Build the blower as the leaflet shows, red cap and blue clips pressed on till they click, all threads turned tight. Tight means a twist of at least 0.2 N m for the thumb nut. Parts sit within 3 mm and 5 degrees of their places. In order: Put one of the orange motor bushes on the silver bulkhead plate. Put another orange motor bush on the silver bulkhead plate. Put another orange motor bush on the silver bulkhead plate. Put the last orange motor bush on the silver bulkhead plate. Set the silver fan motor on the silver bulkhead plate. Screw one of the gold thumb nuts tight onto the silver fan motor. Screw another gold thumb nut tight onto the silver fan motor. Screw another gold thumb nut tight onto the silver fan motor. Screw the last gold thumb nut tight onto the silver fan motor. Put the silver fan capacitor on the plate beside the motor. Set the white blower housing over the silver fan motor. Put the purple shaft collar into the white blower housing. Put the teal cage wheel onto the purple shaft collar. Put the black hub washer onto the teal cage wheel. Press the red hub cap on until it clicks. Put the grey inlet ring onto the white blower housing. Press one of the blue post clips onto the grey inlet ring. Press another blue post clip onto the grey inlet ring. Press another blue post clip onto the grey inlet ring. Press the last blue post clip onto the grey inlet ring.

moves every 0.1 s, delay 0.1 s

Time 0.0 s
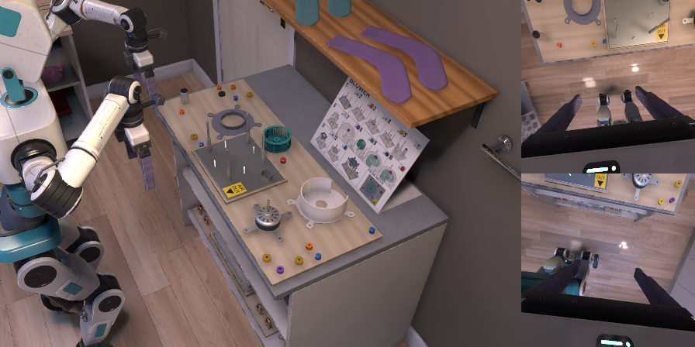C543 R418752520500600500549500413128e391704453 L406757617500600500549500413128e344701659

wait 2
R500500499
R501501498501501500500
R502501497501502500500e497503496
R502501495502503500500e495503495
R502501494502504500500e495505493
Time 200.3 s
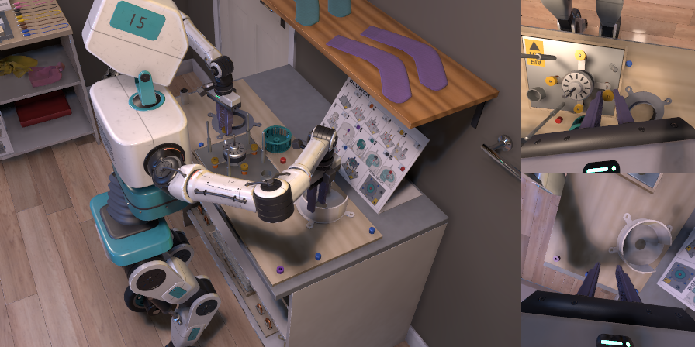C543 R542799533500600500572500569037e507723467 L467810633500600500429500570026e416715679

L500511499
L500505500
hold
L500500501
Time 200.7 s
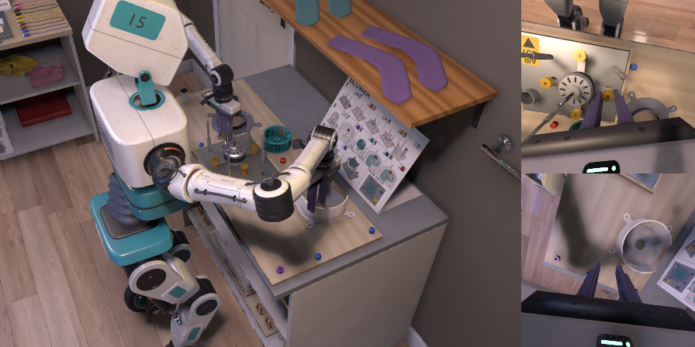C543 R542799533500600500572500569037e507723467 L467815632500600500428500570026e418715679

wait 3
L500501500
L500503500
L500504500
L500505501
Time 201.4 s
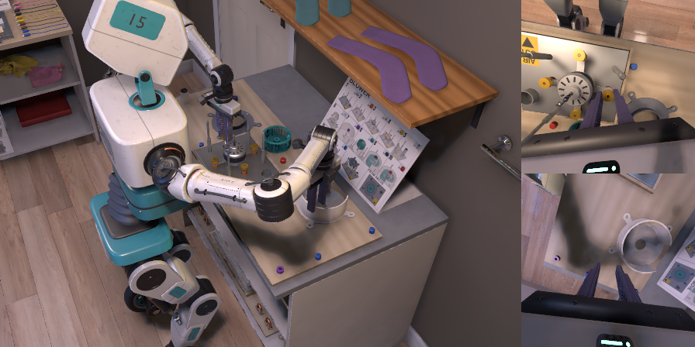C543 R542799533500600500572500569037e507723467 L467815632500600500428500570026e418716679

L500506501
L500506500
L500505500
L500505500
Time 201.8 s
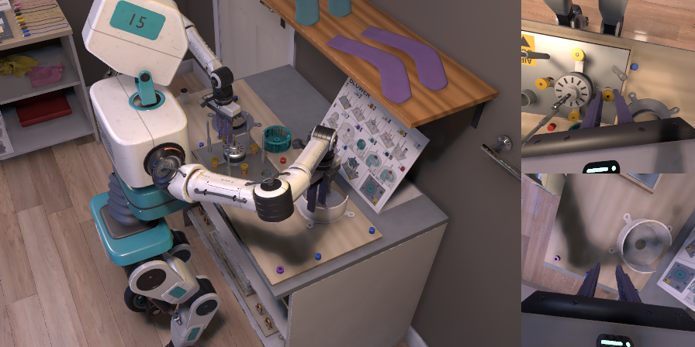C543 R542799533500600500572500569037e507723467 L467818632500600500428500570026e419717679

L500505500
L500504500
hold
hold
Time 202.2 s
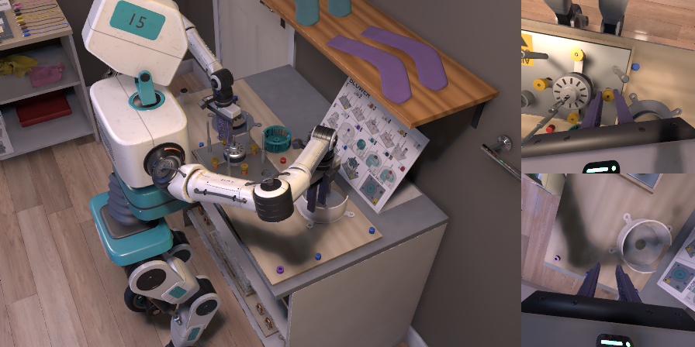C543 R542799533500600500572500569037e507723467 L467819632500600500428500570026e419718679

L500503500500523500500
L500503500500545500500e499503502
L500503500500553500500
L500503500500555500500
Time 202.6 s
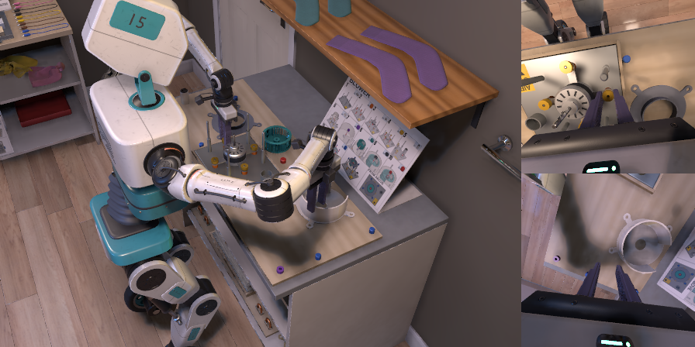C543 R542799533500600500572500569037e507723467 L467819632500600500473500596026e419719679

L500503500500555500500e499504502
Re499497500 L500503500500555500500
L500503500500555500500
L500503500500555500500
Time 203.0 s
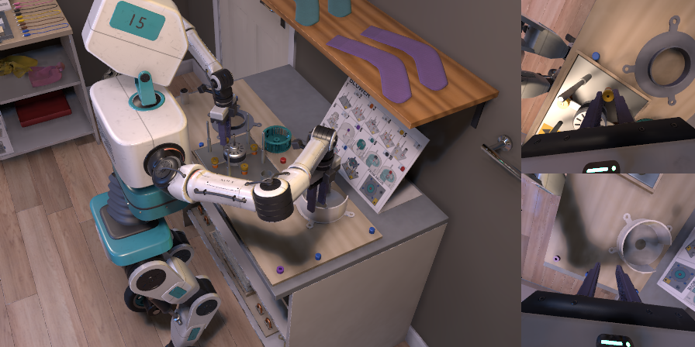C543 R542799533500600500572500569037e507722467 L467819632500600500552500585026e419720680

L500503500500555500500e499503502
L500503501500555500500
L500503501500555500500
L500503501500554500500
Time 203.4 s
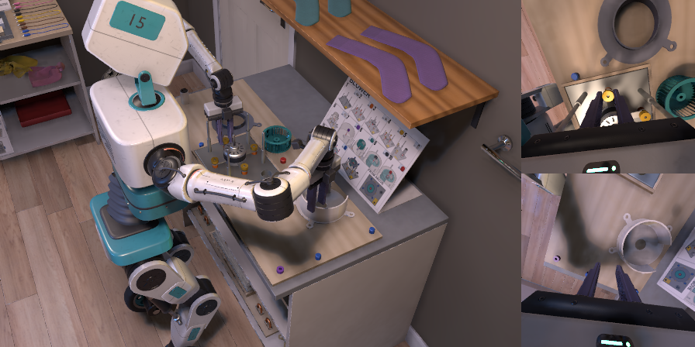C543 R542799533500600500572500569037e507722467 L467819632500600500598500520026e418722681

L500503501500554500500e501503500
L500503501500555500500
L500503501500555500500
L500503501500555500500e501503500
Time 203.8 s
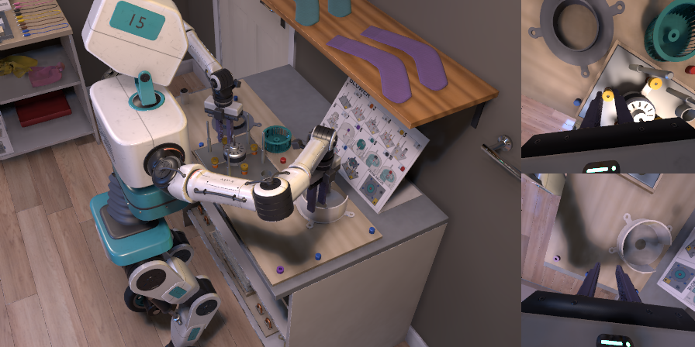C543 R542799533500600500572500569037e507722467 L467819632500600499582500442026e418723682

L500503501501555500500
L500503501501555500500
L500503501500555500500
L500503500500555500500e501502500
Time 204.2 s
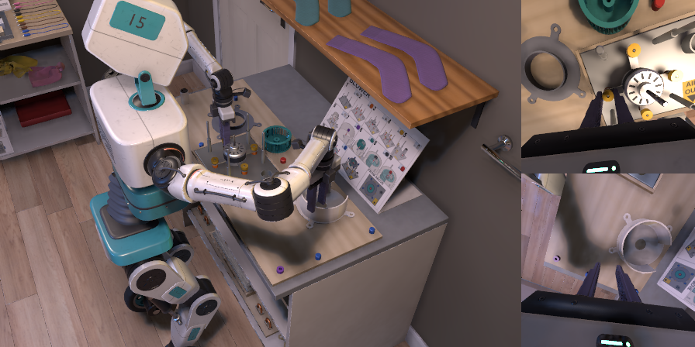C543 R542799533500600500572500569037e507722467 L467819632500600500513500401026e417725682

L500503500500554500500
L500503500500551500500
L500503500500532500500
L500503500500512500500
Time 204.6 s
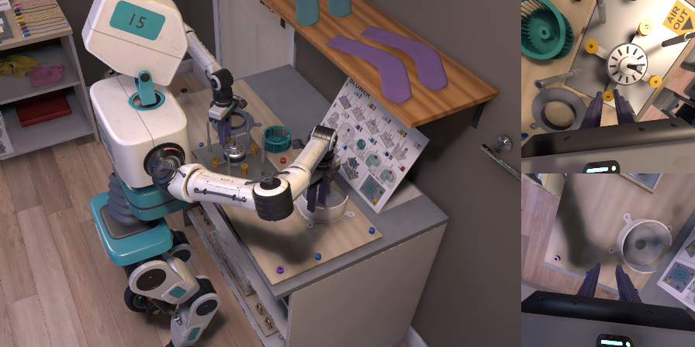C543 R542799533500600500572500569037e507722467 L467819632500600500449500414026e417725682

hold
hold
L500500500
hold
hold
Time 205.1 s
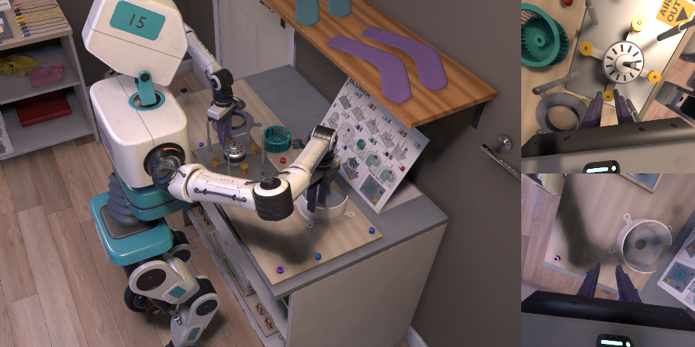C543 R542799533500600500572500569037e507722467 L467819632500600500447500415026e417726682

hold
L500500500500500500511
hold
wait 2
L500500500500498500500
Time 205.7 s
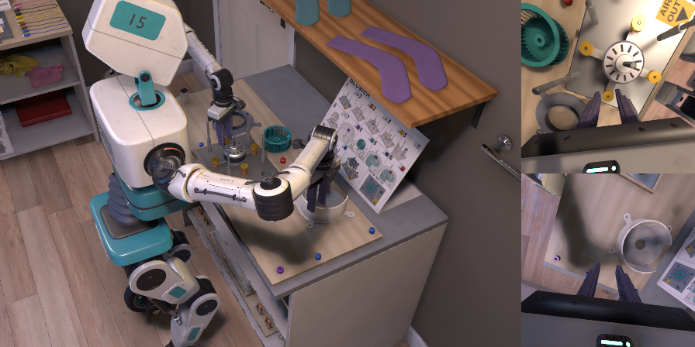C543 R542799533500600500572500569037e507722467 L467819632500600500447500415037e417726682

L500501500500480500500
L500502500500457500500
L500502500500445500500e501497499
L500501500500442500500
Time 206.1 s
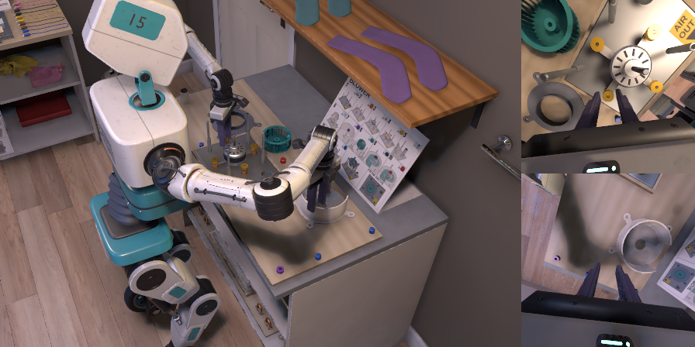C543 R542799533500600500572500569037e507722467 L467820632500600500487500401037e418725682

L500500500500441500500
L500500500500441500500e501497499
L500500500500442500500
L500499500500442500500
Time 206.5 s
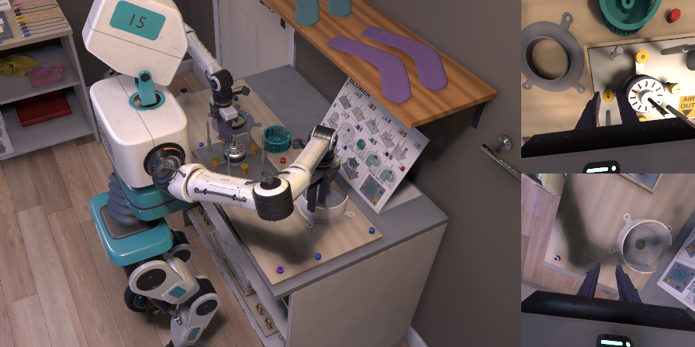C543 R542799533500600500572500569037e507722467 L467820632500600500568500427037e418724682

L500500500500441500500e500497499
L500500500500441500500
L500500500500442500500e500496499
L500500500500442499500
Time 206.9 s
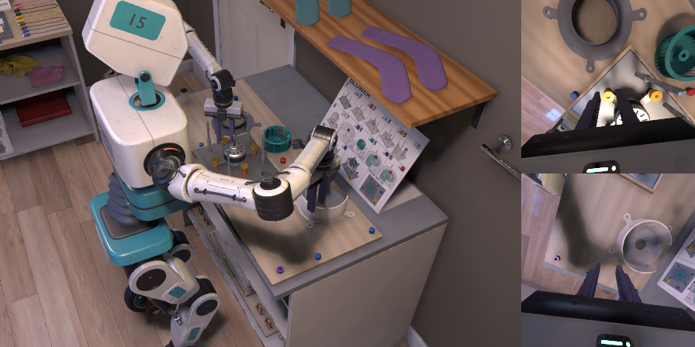C543 R542799533500600500572500569037e507722467 L467820632500600500600500507037e418723681

L500500500500442499500
L500499500500441500500e500495499
L501499500500441500500
L501500500500442500500
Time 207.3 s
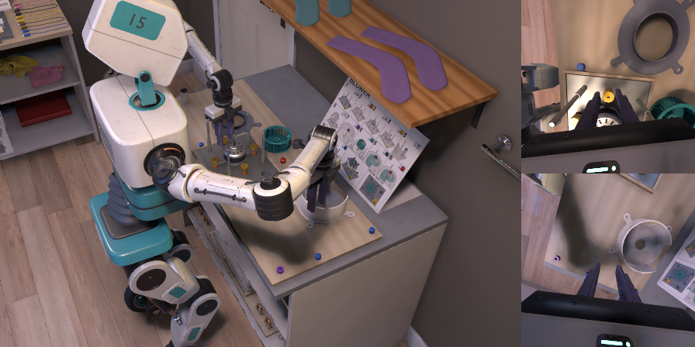C543 R542799533500600500572500569037e507722467 L467820632500600500566500575037e418722681

L499500500500442500500e500496499
L499500500500441499500
L500500500500441499500e500494498
L500500500500442500500
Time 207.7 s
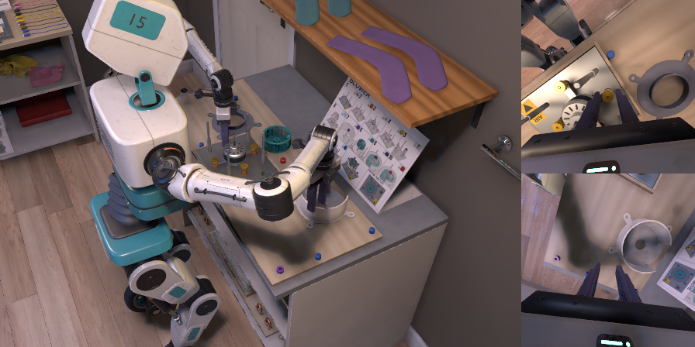C543 R542799533500600500572500569037e507722467 L467820632500600500473500596037e419720680

L500500500500442500500
L501499500500441500500e501495498
L500499500500441500500
L500500500500442500500
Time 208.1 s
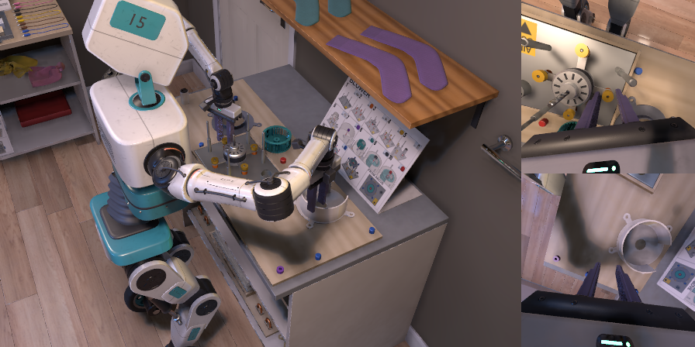C543 R542799533500600500572500569037e507722467 L467819632500600500408500540037e419718679

L499500500500442500500e501494497
L500500500500443500500
L500500500500461500500
L500500500500485500500
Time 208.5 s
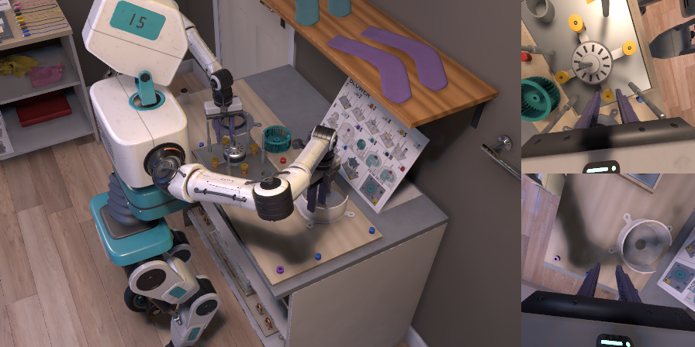C543 R542799533500600500572500569037e507722467 L467819632500600500409500459037e419716678

L500500500500497500500
hold
hold
L500500500500501500463
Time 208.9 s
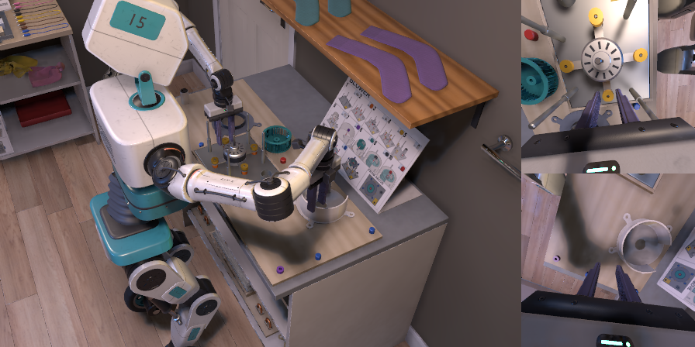C543 R542799533500600500572500569037e507722467 L467819632500600500412500453037e420716678

hold
hold
hold
hold
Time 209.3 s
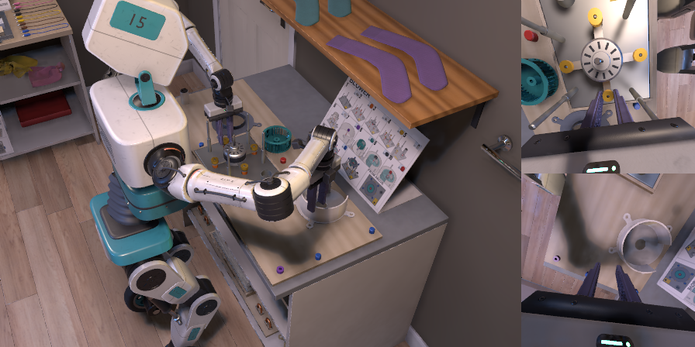C543 R542799533500600500572500569037e507722467 L467819632500600500411500454024e419716678

hold
L500500500500501500500
L500500500500518500500
L500500500500540500500e500502501
L500500500500552500500
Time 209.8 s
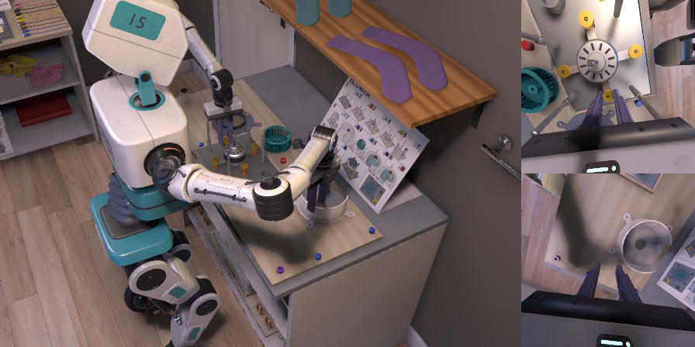C543 R542799533500600500572500569037e507722467 L467819632500600500402500481024e419717679

L500500500500554500500
L500500500500554500500
L500500500500554500500e499502501
L500500500500555500500
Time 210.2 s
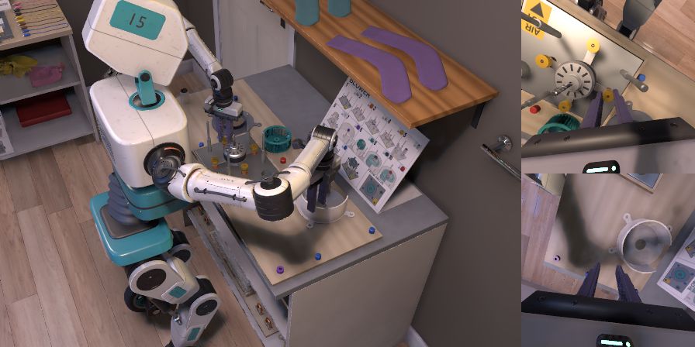C543 R542799533500600500572500569037e507722467 L467819632500600500414500550024e419719680

L500500500500555500500
L500500500500554500500
L500500500500554500500e500502501
L500500500500555500500
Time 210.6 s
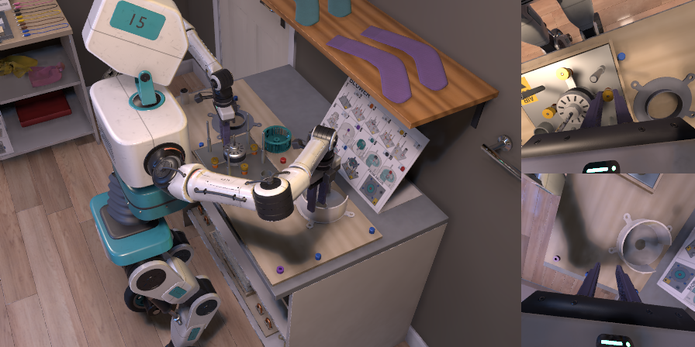C543 R542799533500600500572500569037e507722467 L467819632500600500488500599024e418721680

L500500500501555500500
L500500500500554500500e499503501
L500500500500554500500
L500500500500554500500
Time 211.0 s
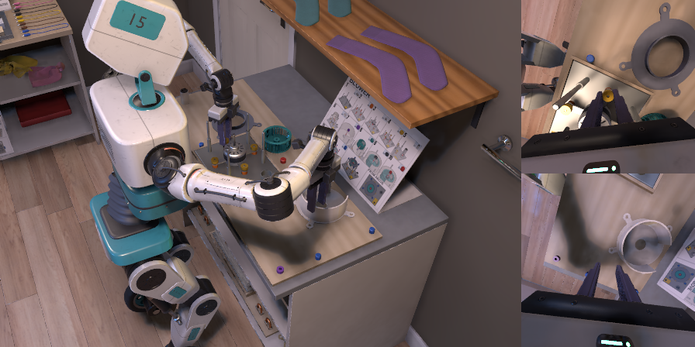C543 R542799533500600500572500569037e507722467 L467819632500600500557500582024e418722681

L500500500500555500500e500502501
L500500500500555500500
L500500501500554500500
L500500501500554500500e500503500
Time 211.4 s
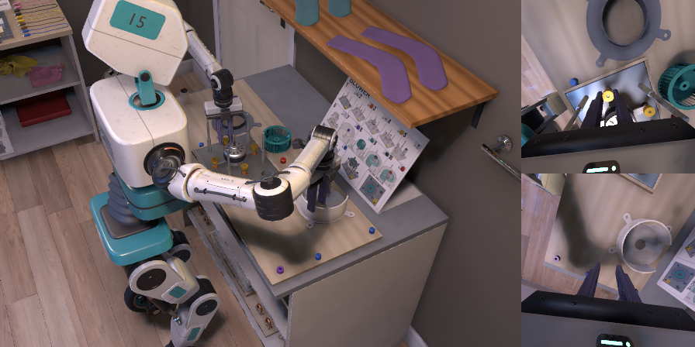C543 R542799533500600500572500569037e507722467 L467819632500600500600500504024e418724682

L500500501500555500500
L500500500500555500500e500501500
L500500500500554500500
L500500500500554500500
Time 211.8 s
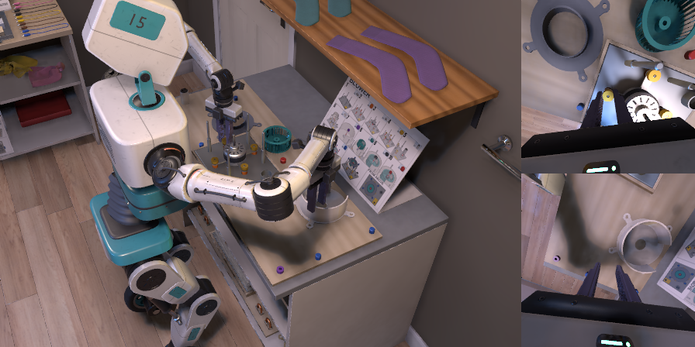C543 R542799533500600500572500569037e507722467 L467819632500600500571500429024e418725682

L500500501500554500500e500501500
L500500501500554500500
L500500500500555500500
L500500500500555500500e501502500
